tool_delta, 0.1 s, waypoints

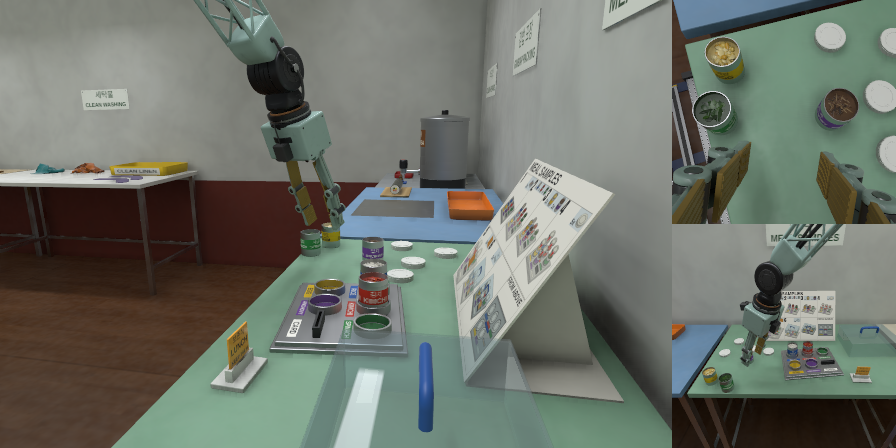R -37 225 1015, 24 93 27, 77 -1 -64, 74. Base. Camera 1205, 0 23 97, 100 2 0

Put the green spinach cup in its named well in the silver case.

R524453509502501499500 B500500500
